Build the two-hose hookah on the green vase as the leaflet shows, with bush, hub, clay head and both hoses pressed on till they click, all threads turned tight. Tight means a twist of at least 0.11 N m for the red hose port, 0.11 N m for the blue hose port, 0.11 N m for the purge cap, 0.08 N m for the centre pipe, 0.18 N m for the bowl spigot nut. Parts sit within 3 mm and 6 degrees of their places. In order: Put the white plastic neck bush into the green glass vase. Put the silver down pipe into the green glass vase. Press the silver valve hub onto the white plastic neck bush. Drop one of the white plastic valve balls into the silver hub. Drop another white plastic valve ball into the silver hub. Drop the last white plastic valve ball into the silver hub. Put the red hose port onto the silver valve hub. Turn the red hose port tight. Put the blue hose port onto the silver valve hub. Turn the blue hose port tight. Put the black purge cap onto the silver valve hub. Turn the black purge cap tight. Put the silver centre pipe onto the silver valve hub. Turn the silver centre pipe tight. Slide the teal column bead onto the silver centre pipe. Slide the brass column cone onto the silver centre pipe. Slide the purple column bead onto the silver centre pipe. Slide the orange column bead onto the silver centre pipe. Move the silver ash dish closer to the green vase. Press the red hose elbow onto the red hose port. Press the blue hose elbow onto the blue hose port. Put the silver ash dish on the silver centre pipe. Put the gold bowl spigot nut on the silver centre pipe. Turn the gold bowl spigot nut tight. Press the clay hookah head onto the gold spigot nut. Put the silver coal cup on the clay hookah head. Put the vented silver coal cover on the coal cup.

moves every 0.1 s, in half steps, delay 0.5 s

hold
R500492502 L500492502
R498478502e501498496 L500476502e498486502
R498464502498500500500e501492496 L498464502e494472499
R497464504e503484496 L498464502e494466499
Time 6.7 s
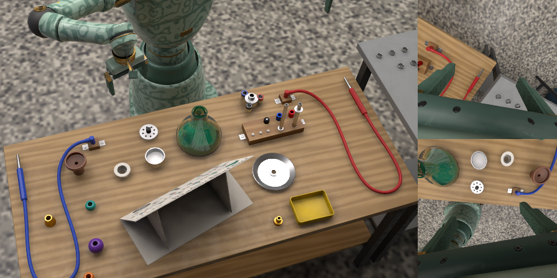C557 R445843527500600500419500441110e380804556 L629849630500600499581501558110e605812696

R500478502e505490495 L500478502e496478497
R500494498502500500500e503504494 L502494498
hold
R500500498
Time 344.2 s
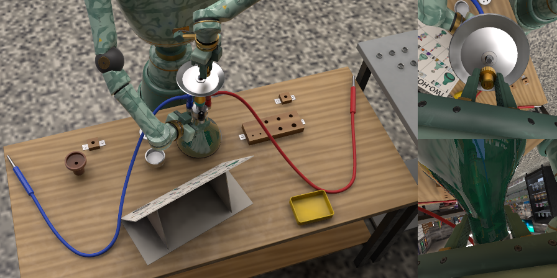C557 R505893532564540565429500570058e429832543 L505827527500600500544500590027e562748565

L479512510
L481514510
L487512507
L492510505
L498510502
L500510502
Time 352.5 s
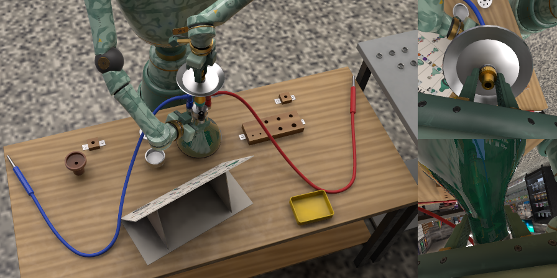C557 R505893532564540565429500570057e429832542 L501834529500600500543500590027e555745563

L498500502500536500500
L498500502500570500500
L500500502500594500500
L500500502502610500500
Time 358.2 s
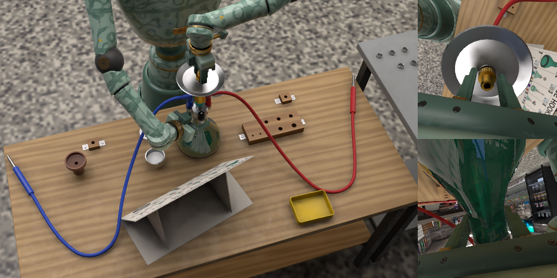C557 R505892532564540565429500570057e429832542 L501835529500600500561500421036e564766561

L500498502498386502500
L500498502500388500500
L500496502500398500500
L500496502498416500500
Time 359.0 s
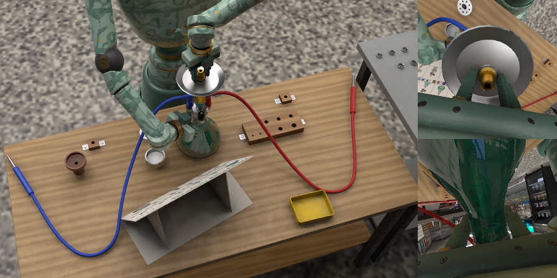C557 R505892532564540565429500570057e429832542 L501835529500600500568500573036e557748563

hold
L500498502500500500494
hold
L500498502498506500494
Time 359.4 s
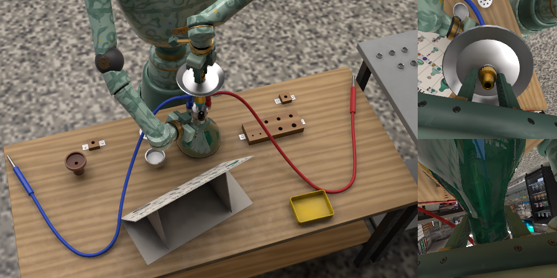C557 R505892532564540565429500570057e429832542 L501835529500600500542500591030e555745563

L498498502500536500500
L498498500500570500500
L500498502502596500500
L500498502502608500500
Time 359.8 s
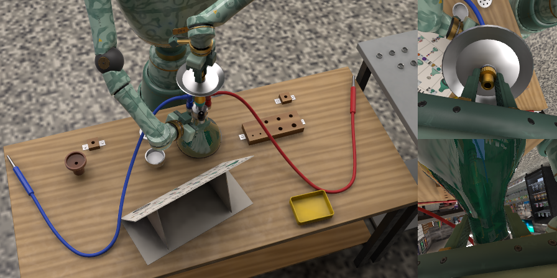C557 R505892532564540565429500570057e429832542 L501835529500600500543500591027e555745563

L498498502502612500500
L498500502502612500500
L500500504502614500500
L500500504502614500500
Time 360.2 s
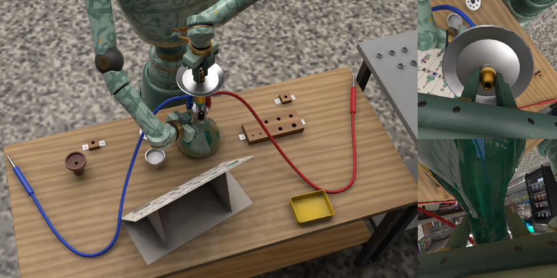C557 R505892532564540565429500570057e429832542 L501835529500600500580500560027e559750562

L500500502504616498500
L500500502502614498500
L500500502502612498500
L500500502502614498500
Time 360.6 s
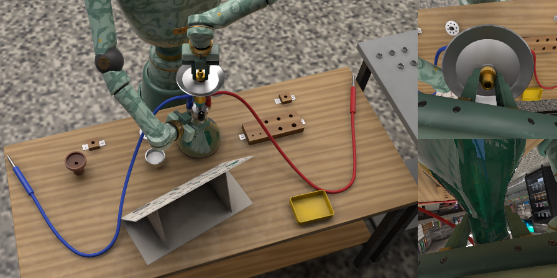C557 R505892532564540565429500570057e429832542 L501835529499600499598501478027e563760562

L500500502502616500500
L500500502502614500500
L500500502502614500500e500542500
L500500502502614500500
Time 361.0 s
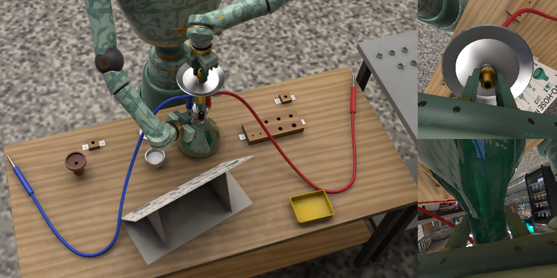C557 R505892532564540565429500570057e429832542 L501835529500600500545500411027e565769561

L502500500502614498500
L500500500502614498500
L500500500502614500500e496540504
L500500500502614500500
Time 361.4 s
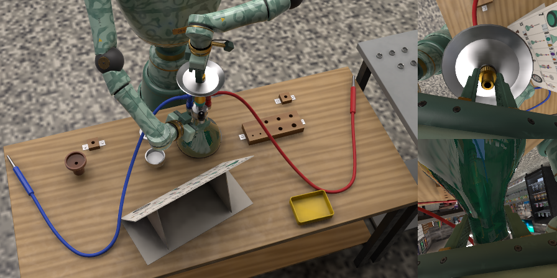C557 R505892532564540565429500570057e429832542 L500835529500600500459500409027e566777561

L500500500500614500500
L498500500500614500500e490542505
L498500498500614498500
L498500500500612500500
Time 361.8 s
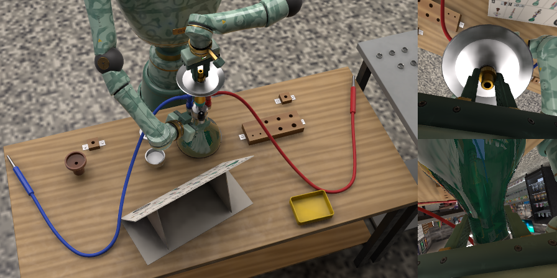C557 R505892532564540565429500570057e429832542 L501835530500600500407500463027e566783562

L498500500502600500500e487536505
L496500500500584500500
L496500500500550500500
hold
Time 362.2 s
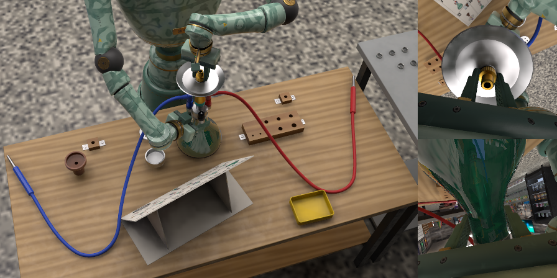C557 R505892532564540565429500570057e429832542 L501835530500600500418500558027e563794563

hold
hold
L496500500500500500510
L496500500500500500509
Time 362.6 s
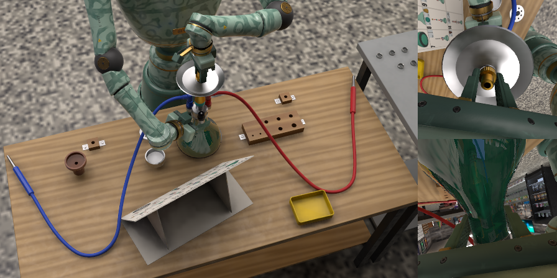C557 R505892532564540565429500570057e429832542 L501835529500600500466500594027e561800564

hold
hold
L500498502500480500500
L500498502500450500500
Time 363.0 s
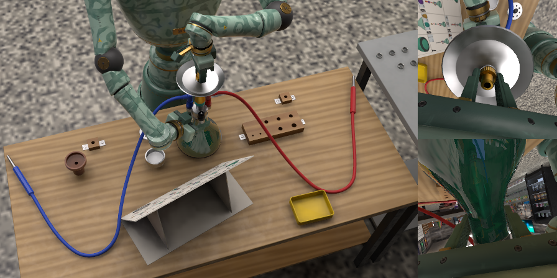C557 R505892532564540565429500570057e429832542 L501835529500600500467500594027e561800564

L500500502498422500500
L500500502498404500500e512472497
L500498502498396500500
L500498502498394500500
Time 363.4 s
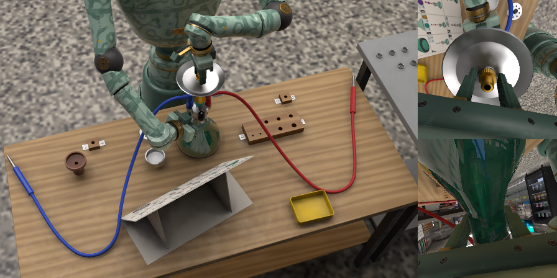C557 R505892532564540565429500570057e429832542 L501835529500600500461500592036e561800564

L500498502498394502500e510468497
L500498502498394502500
L500498502500394500500
L500498502500394500500
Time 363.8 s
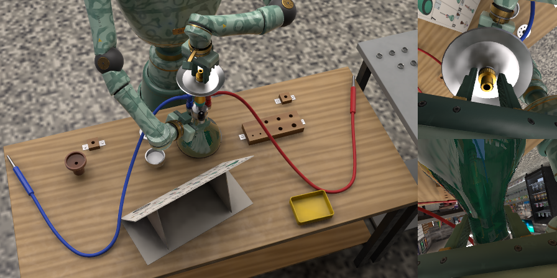C557 R505892532564540565429500570057e429832542 L501835529501600500411501546036e564793563

L500498502498394500500e504470498
L500498502498394500500
L500498502498394500500
L500498500498394500500
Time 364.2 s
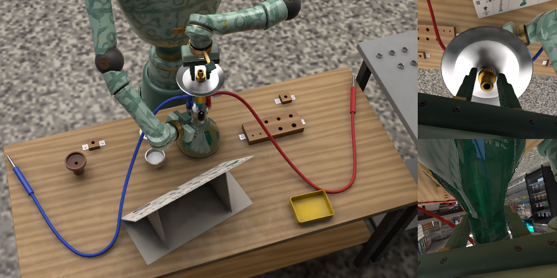C557 R505892532564540565429500570057e429832542 L501835529500600500406500466036e565785562

L500498502500394500500
L500498502500394502500
L498498502498394502500
L500500502498394500500
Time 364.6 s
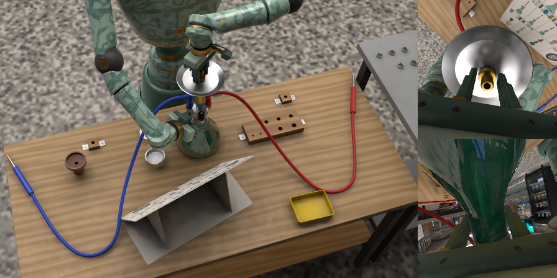C557 R505892532564540565429500570057e429832542 L501835529500600500460500408036e566777561

L500500502500394500500
L500498502500394500500e492470501
L500496502498394500500
L500498502498394500500
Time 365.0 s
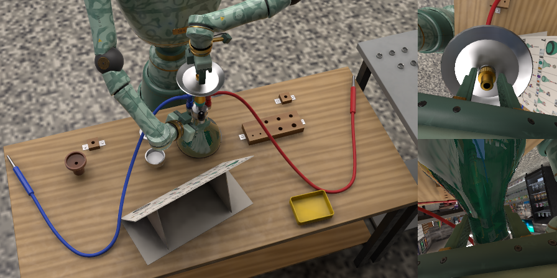C557 R505892532564540565429500570057e429832542 L501835529500600500541500409036e565769561

L500498502500400500500
L500498500498412500500
L500498500498438500500
L500498502500472502500
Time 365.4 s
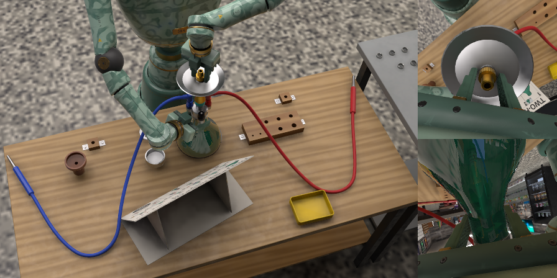C557 R505892532564540565429500570057e429832542 L501835529500600500594500467036e563761561

L500498502500494502494
L500500502
L500500502500502500494
hold
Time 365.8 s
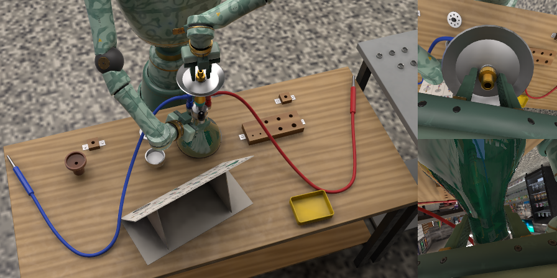C557 R505892532564540565429500570057e429832542 L501835529500600500595500531036e560754562

L500500502500500498494
hold
L500500502500518500494
L500500502500550500500
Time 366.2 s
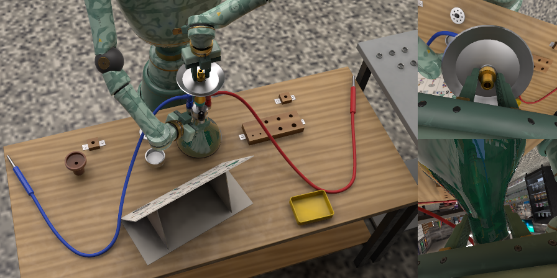C557 R505892532564540565429500570057e429832542 L501835529499600500594501534027e561754562

L500500502502578500500
L500500502502596500500
L500500502502604500500
L500500502502608498500
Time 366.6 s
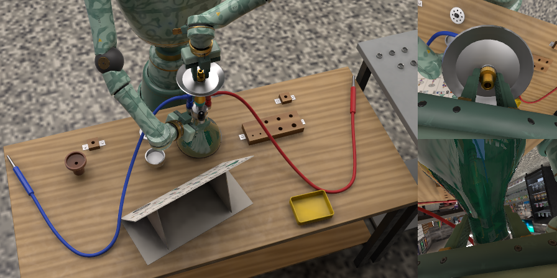C557 R505892532564540565429500570057e429832542 L501835529499600500596501528027e561755562

L500500502502606498500
L500500502502606500500
L500500502502606500500
L500500502502606500500
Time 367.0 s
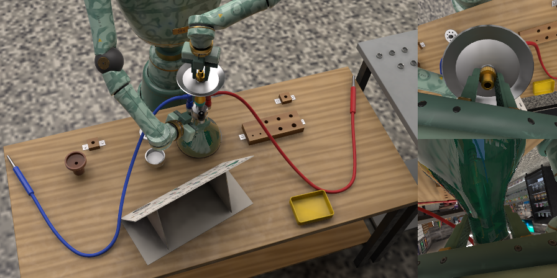C557 R505892532564540565429500570057e429832542 L501835529499600500592501460027e564762562

L500500502502606500500
L500500502502606500500
L500500502502606500500e502542502
L500500502502606500500
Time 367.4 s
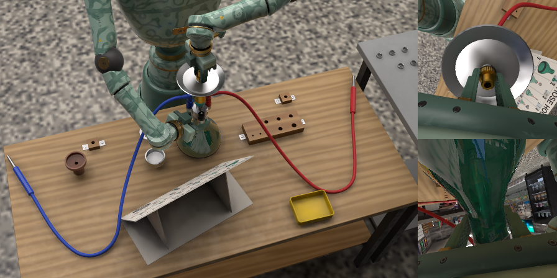C557 R505892532564540565429500570057e429832542 L501835529500600500534500406027e565770561

L500500500502608500500
L500500500502608500500
L500500500502606500500
L500500500500606500500
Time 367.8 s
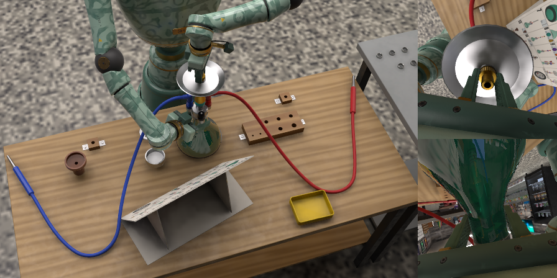C557 R505892532564540565429500570057e429832542 L501835529500600500454500411027e566778561

L500500500500606500500e492540505
L498500500500606498500
L498500500502606498500
L498500500502608500500
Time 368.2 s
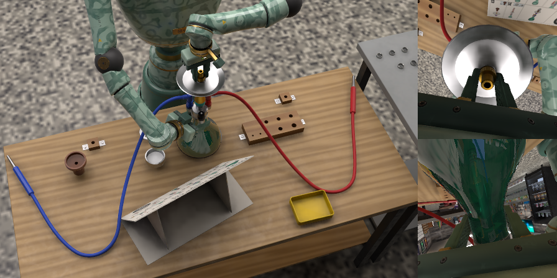C557 R505892532564540565429500570057e429832542 L501835530500600500403500474027e565786562

L498500500500600500500e487540505
L498500500500588500500
L498500500500562500500
L496500500500528500500
